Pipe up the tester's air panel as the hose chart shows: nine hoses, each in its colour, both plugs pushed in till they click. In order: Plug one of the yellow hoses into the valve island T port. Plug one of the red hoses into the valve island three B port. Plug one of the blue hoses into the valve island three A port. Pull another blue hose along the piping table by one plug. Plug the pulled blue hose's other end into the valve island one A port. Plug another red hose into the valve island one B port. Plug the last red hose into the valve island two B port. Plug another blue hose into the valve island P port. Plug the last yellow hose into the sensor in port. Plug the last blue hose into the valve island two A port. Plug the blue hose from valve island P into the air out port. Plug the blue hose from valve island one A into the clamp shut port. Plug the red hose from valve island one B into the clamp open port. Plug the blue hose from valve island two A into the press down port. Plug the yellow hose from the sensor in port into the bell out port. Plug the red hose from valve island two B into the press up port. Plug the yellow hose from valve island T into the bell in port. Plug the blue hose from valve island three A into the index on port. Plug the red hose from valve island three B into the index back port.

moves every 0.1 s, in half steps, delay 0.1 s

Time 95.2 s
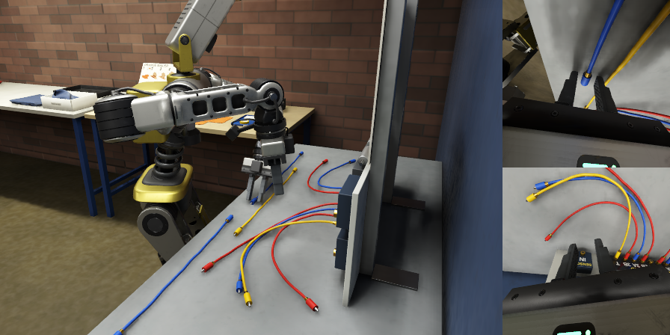C521 R514591451514599500501500600028e437544432 L500639532479586454591500458028e518584628

hold
L500500500500500500471
hold
hold
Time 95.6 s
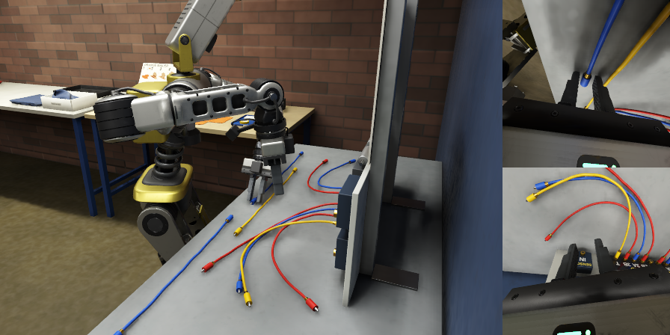C521 R514591451514599500501500600028e437544432 L500639532479586454591500458013e518584628

hold
L500496500
L504474501500496500500
L511452502500490500500
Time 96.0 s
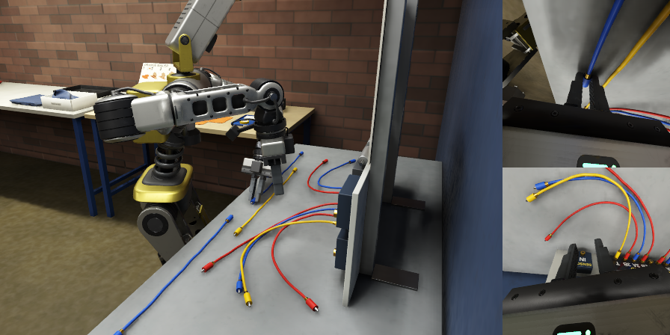C521 R514591451514599500501500600028e437544432 L500637532479586454591500459012e518583629

L524446503500480500500
L537452503500470500500
L544458504500464500500
L544462504500462500500
